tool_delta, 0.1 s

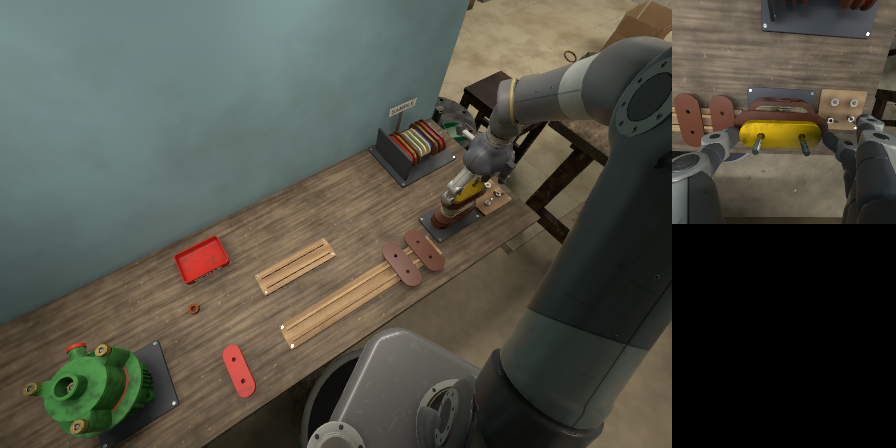R 357 680 505, 2 100 2, 84 -3 54, 111, tips 0 -71 176, 30 102 174, 0 63 178, -30 95 176. Base. Head 29 60. Camera 846, 0 87 50, 100 0 0

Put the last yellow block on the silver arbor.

R499499466502500498506t500496501i500501500m500503500r500500500 B500500500
